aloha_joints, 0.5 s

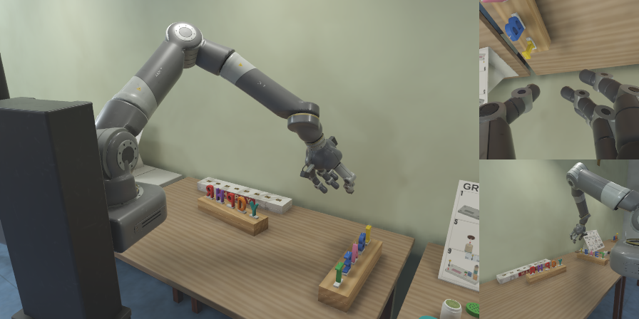R joints -2 51 -59 106 -77 -44 23, 572 -448 233, 42 -33 -84, 52 85 -7, 32, tips 0 -43 176, 30 39 178, 0 13 178, -30 38 178. Torso joints 853. Camera -528 -602 680, 86 39 -32, 41 -91 -2
[-0.031, 0.894, -1.035, 1.851, -1.350, -0.766, 0.404, 0.21, 0.000, -0.043, 0.176, 0.030, 0.039, 0.178, 0.000, 0.013, 0.178, -0.030, 0.038, 0.178, 0.853]

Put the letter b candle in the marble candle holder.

[0.136, 1.121, -1.043, 1.621, -1.571, -0.879, 0.391, 0.21, 0.000, -0.043, 0.176, 0.030, 0.039, 0.178, 0.000, 0.012, 0.178, -0.030, 0.039, 0.178, 0.853]
